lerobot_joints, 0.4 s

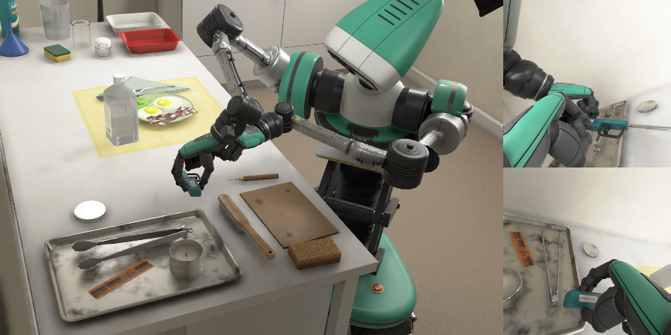R joints -11 139 36 105 89 -84 128, 607 -312 122, 19 4 -98, 21 -98 0, 19, tips 5 29 123, 26 60 124, 11 67 126, -10 43 56, -22 42 51. L joints 111 -10 -88 96 11 -78 94, 516 -299 138, 54 -40 -74, -72 25 -65, 0, tips 21 -44 80, 14 -67 128, 6 -44 75, -10 -41 66, -22 -39 60. Torso joints 70. Camera 1673 189 933, -80 -27 -54, -36 93 7
{"right_j1.pos": -10.6, "right_j2.pos": 138.9, "right_j3.pos": 35.8, "right_j4.pos": 104.8, "right_j5.pos": 89.0, "right_j6.pos": -84.0, "right_j7.pos": 127.6, "right_grip.pos": 20, "right_thumb_x.pos": 5.4, "right_thumb_y.pos": 29.0, "right_thumb_z.pos": 122.7, "right_index_x.pos": 25.5, "right_index_y.pos": 60.1, "right_index_z.pos": 124.5, "right_middle_x.pos": 10.6, "right_middle_y.pos": 66.7, "right_middle_z.pos": 126.2, "right_ring_x.pos": -10.3, "right_ring_y.pos": 43.2, "right_ring_z.pos": 55.8, "right_little_x.pos": -21.9, "right_little_y.pos": 41.5, "right_little_z.pos": 50.8, "left_j1.pos": 111.2, "left_j2.pos": -9.7, "left_j3.pos": -87.9, "left_j4.pos": 95.9, "left_j5.pos": 10.9, "left_j6.pos": -77.7, "left_j7.pos": 93.8, "left_grip.pos": 0, "left_thumb_x.pos": 20.8, "left_thumb_y.pos": -44.2, "left_thumb_z.pos": 80.4, "left_index_x.pos": 14.2, "left_index_y.pos": -67.1, "left_index_z.pos": 128.4, "left_middle_x.pos": 6.4, "left_middle_y.pos": -43.5, "left_middle_z.pos": 74.7, "left_ring_x.pos": -10.1, "left_ring_y.pos": -40.5, "left_ring_z.pos": 66.4, "left_little_x.pos": -22.0, "left_little_y.pos": -38.5, "left_little_z.pos": 60.1, "t1.pos": 69.5}

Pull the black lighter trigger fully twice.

{"right_j1.pos": -8.2, "right_j2.pos": 135.3, "right_j3.pos": 34.3, "right_j4.pos": 107.5, "right_j5.pos": 86.6, "right_j6.pos": -82.5, "right_j7.pos": 124.2, "right_grip.pos": 5, "right_thumb_x.pos": 20.3, "right_thumb_y.pos": 66.0, "right_thumb_z.pos": 106.6, "right_index_x.pos": 22.2, "right_index_y.pos": 47.4, "right_index_z.pos": 119.3, "right_middle_x.pos": 5.2, "right_middle_y.pos": 40.4, "right_middle_z.pos": 112.0, "right_ring_x.pos": -10.6, "right_ring_y.pos": 42.8, "right_ring_z.pos": 55.3, "right_little_x.pos": -21.5, "right_little_y.pos": 41.5, "right_little_z.pos": 50.7, "left_j1.pos": 115.6, "left_j2.pos": 1.7, "left_j3.pos": -86.0, "left_j4.pos": 108.3, "left_j5.pos": 15.4, "left_j6.pos": -85.5, "left_j7.pos": 94.7, "left_grip.pos": 0, "left_thumb_x.pos": 21.0, "left_thumb_y.pos": -44.6, "left_thumb_z.pos": 79.9, "left_index_x.pos": 16.5, "left_index_y.pos": -49.2, "left_index_z.pos": 125.2, "left_middle_x.pos": 6.5, "left_middle_y.pos": -43.2, "left_middle_z.pos": 75.4, "left_ring_x.pos": -10.1, "left_ring_y.pos": -40.6, "left_ring_z.pos": 66.4, "left_little_x.pos": -22.0, "left_little_y.pos": -38.5, "left_little_z.pos": 60.0, "t1.pos": 68.4}
